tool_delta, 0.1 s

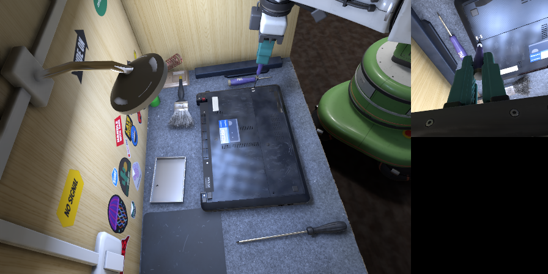R 91 448 505, -12 99 1, -12 0 -99, 13. Camera 1353, -9 84 53, 99 11 0

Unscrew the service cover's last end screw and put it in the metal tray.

R499502501501500561491
